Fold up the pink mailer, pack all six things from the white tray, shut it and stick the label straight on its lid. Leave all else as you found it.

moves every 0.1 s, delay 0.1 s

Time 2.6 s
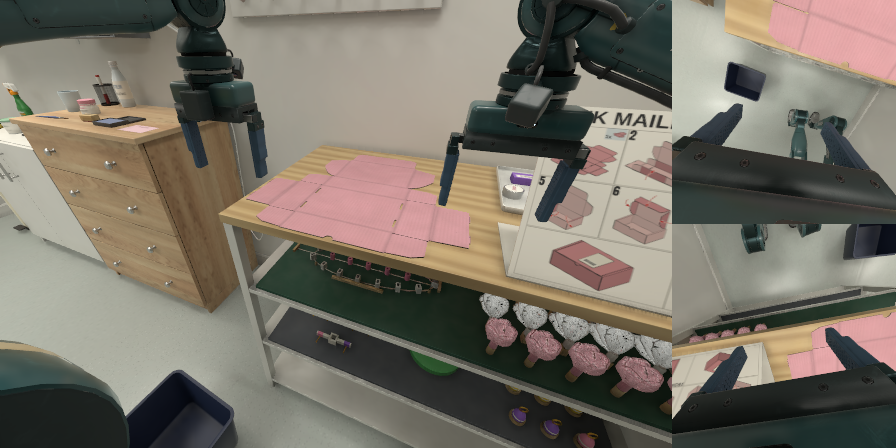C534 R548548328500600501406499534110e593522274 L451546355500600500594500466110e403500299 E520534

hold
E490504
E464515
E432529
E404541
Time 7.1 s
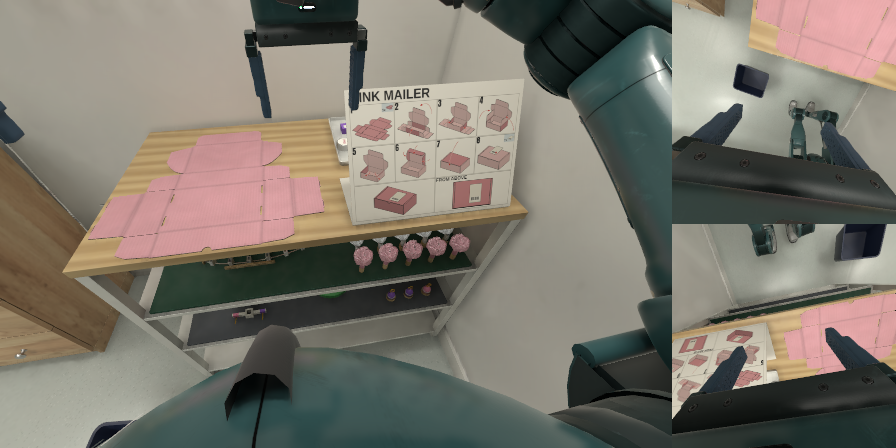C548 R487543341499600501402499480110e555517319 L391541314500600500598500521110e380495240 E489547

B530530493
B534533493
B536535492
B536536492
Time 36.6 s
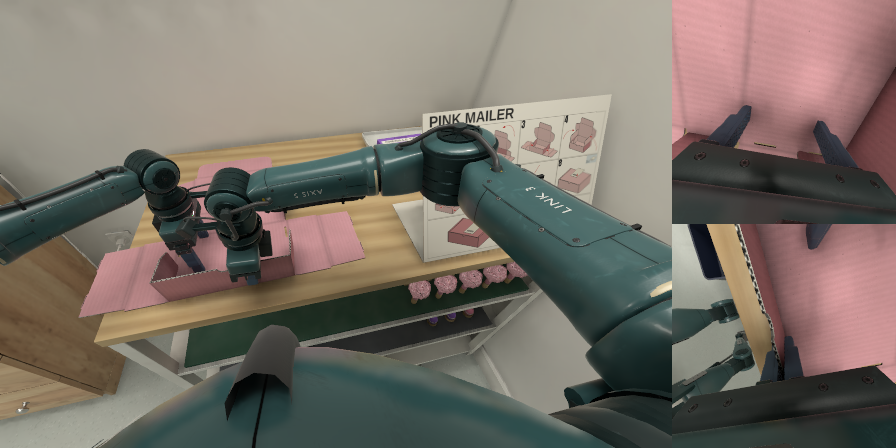C548 R454617319490599499477499597003e534551321 L421623339500600500524500403088e384559274 E489547

hold
L500506498
L499499499
L498480501
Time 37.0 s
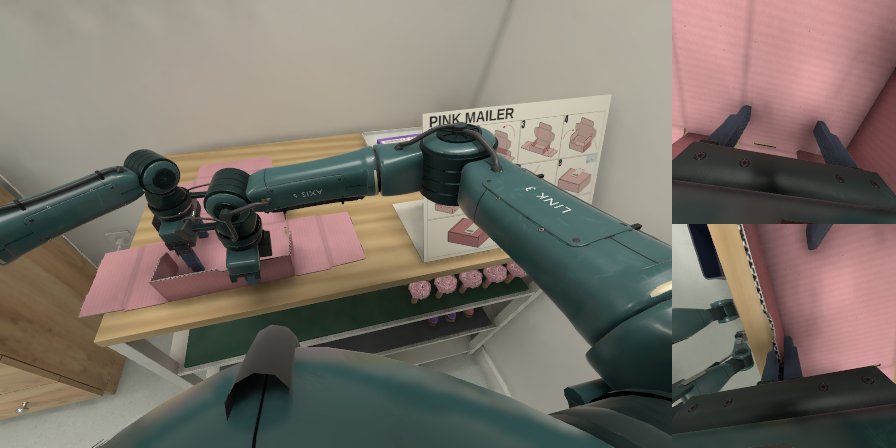C548 R454617319490599499477498597003e534551321 L421623339500600500524500403088e384559274 E489547

L496458504
L494446508
R501501499499500500500 L490449511
L481463521
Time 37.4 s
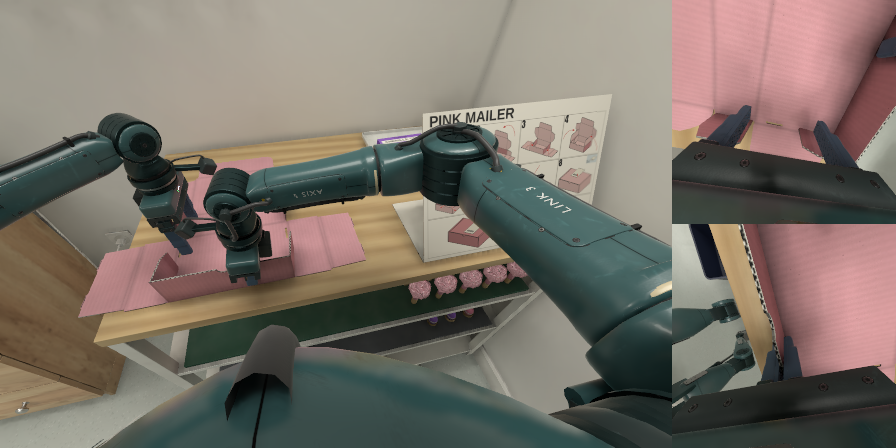C548 R454617318490599498477499597003e534551321 L420609340500600500524500403088e383553275 E489547

L472477532e512483515
L467491539
L467497539
L479501524
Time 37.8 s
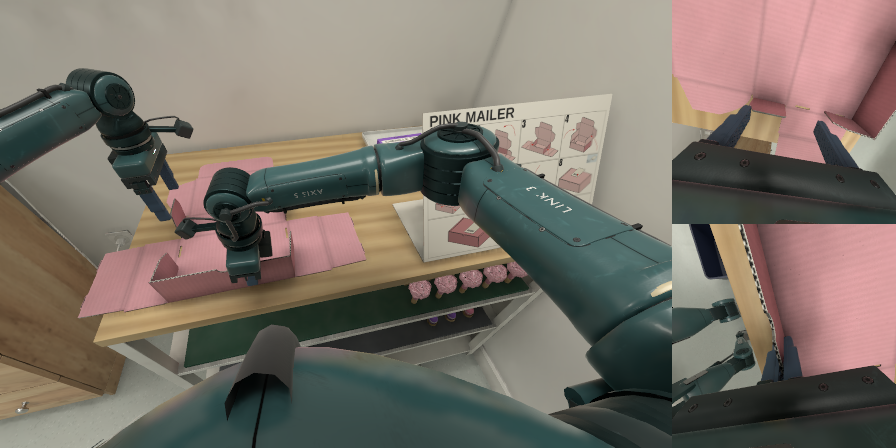C548 R454617318490599498477499597003e534551321 L409597352500600499524499403088e388546280 E489547

L492501509
hold
hold
hold
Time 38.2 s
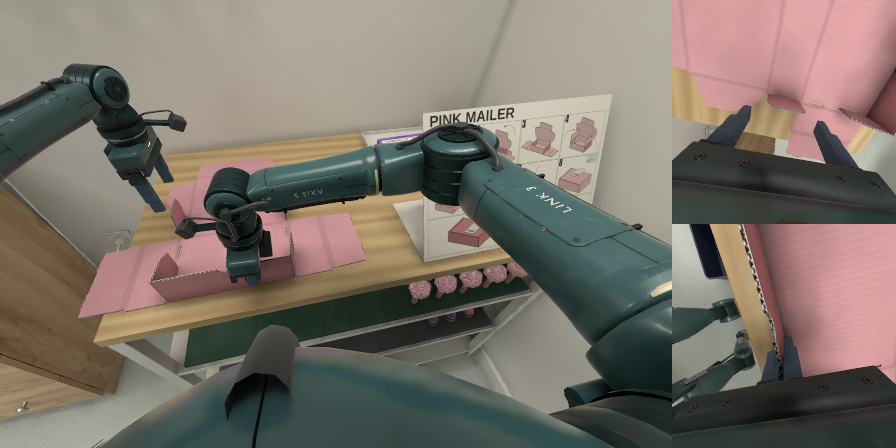C548 R454617318490599498477499597003e534551321 L404597358500600500524500403088e392545284 E489547

hold
hold
L500501500
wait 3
R500503500 L500518501
R500504500 L500536501
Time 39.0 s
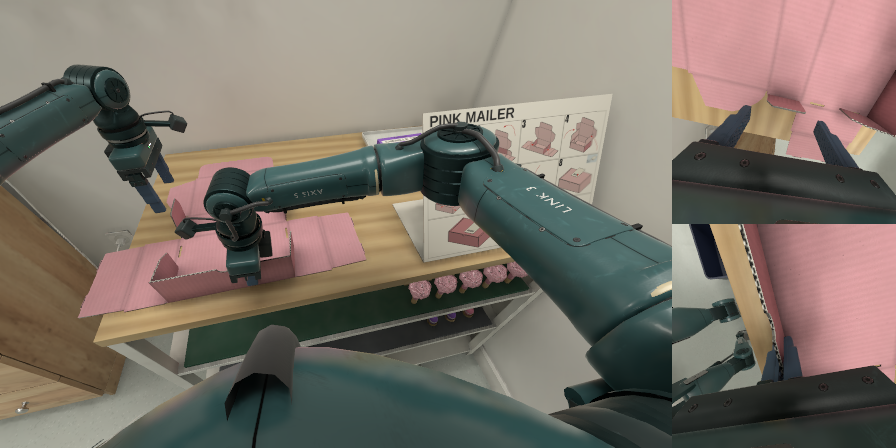C548 R454617318490599498477499597003e534551321 L404598358499600500524500403088e392546284 E489547

R500505500 L500546501
L500541500
L501526494
L502509487
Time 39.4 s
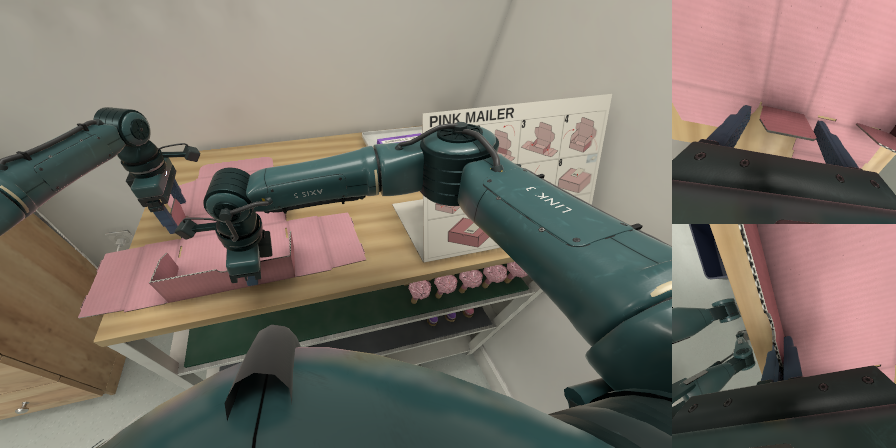C548 R454617318490599498477499597003e534551321 L404615358499600499524500403088e393553284 E489547

L503497486
L502493489
L502489490e490491493
L503487489e490492492
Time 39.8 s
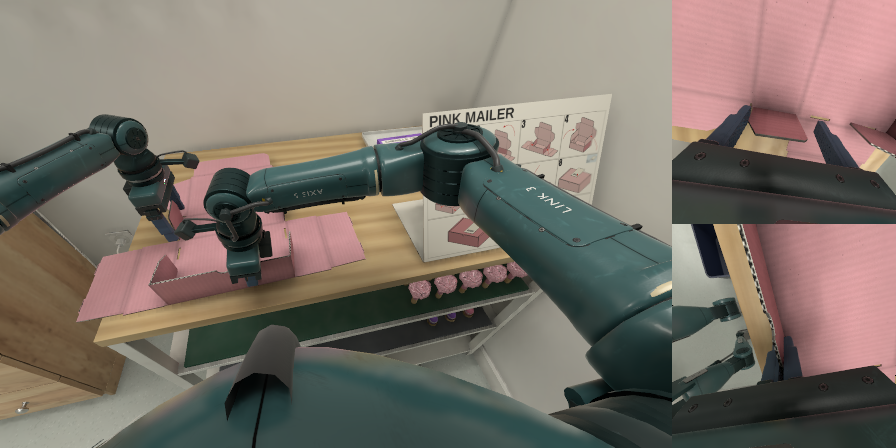C548 R454617318490599498475500597003e534551321 L405615354499600501524501403089e389554280 E489547

L504484486e489492491
L505484483
L505485480
L506487476
